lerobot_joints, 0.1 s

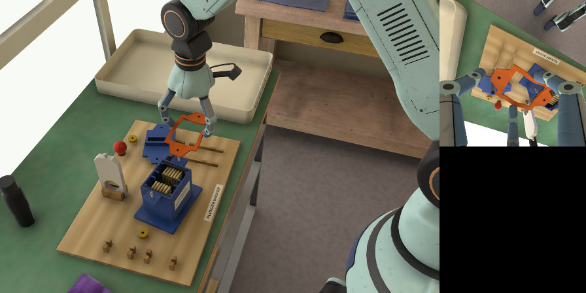R joints 0 29 102 -1 40 -106, 483 0 164, 0 -1 -100, -29 96 -1, 88, tips 0 -59 146, 41 25 147, -42 25 147. Torso joints 271. Base. Camera 4 525 814, 42 -55 -72, -79 -62 1
{"j1.pos": -0.3, "j2.pos": 29.0, "j3.pos": 102.4, "j4.pos": -0.8, "j5.pos": 40.3, "j6.pos": -106.1, "grip.pos": 62, "thumb_x.pos": 0.0, "thumb_y.pos": -59.5, "thumb_z.pos": 146.4, "index_x.pos": 41.3, "index_y.pos": 25.3, "index_z.pos": 147.1, "middle_x.pos": -41.7, "middle_y.pos": 25.0, "middle_z.pos": 146.8, "t1.pos": 270.9, "forward.pos": 0.0, "left.pos": 0.0, "turn_left.pos": 0.0}

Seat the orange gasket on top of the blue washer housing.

{"j1.pos": -6.0, "j2.pos": 27.3, "j3.pos": 104.6, "j4.pos": -1.4, "j5.pos": 39.8, "j6.pos": -98.0, "grip.pos": 60, "thumb_x.pos": 0.0, "thumb_y.pos": -59.1, "thumb_z.pos": 146.4, "index_x.pos": 38.6, "index_y.pos": 25.2, "index_z.pos": 147.0, "middle_x.pos": -38.9, "middle_y.pos": 24.6, "middle_z.pos": 146.7, "t1.pos": 270.8, "forward.pos": 0.0, "left.pos": 0.0, "turn_left.pos": 0.0}
